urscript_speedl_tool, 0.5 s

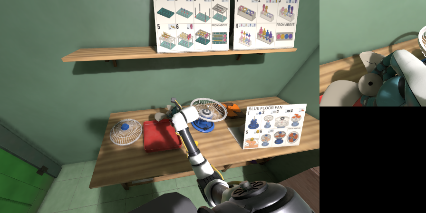R 70 503 536, -57 77 29, 45 0 89, 26, tips 15 19 124, 15 75 125, 6 45 62, -10 43 56, -22 42 51. Base. Camera 704, 0 63 77, 100 0 0

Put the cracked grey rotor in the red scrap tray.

speedl(in_tool([-0.059, -0.090, 0.162, 0.30, 0.00, -0.35]), a=5)
rq_move(228)
set_thumb([0.000, 0.000, 0.000])
set_index([0.000, 0.000, 0.000])
set_middle([0.000, 0.000, 0.000])
set_ring([0.000, 0.000, 0.000])
set_little([0.000, 0.000, 0.000])
set_base([0.000, 0.000, 0.000])
